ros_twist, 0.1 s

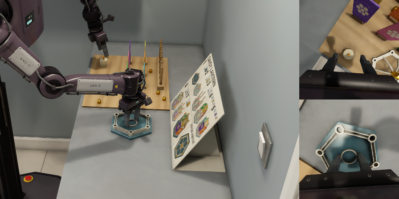R 483 69 25, -1 1 -100, -52 -86 0, 46. L 245 501 92, 20 16 -97, 64 -77 0, 62. Base. Camera 768 -1345 1123, -12 82 -57, 98 18 4

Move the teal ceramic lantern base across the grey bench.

right_twist: {linear: {x: 0.000, y: 0.000, z: 0.000}, angular: {x: 0.00, y: 0.00, z: 0.00}}
right_gripper: {position: 0.064}
left_twist: {linear: {x: 0.000, y: 0.000, z: 0.000}, angular: {x: 0.00, y: 0.00, z: 0.00}}
left_gripper: {position: 0.062}
cmd_vel: {linear: {x: 0.000, y: 0.000}, angular: {z: 0.00}}
